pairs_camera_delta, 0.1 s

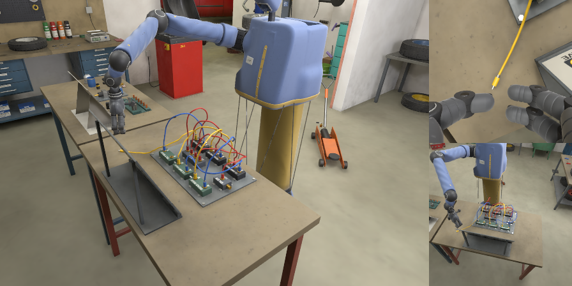R -464 -61 1460, -1 86 50, 12 50 -86, 15, tips 0 -20 158, 15 18 160, -15 18 160. Base. Camera 830, 1 -86 -51

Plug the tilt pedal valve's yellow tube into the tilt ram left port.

position x=+1 y=+5 z=+3 rotation rx=+0.0 ry=+1.5 rz=+0.9 grip=+1 thumb thumb_x=+0 thumb_y=+0 thumb_z=+0 middle middle_x=+0 middle_y=+0 middle_z=+0 | base forward=+0 left=+0 turn_left=+0.0
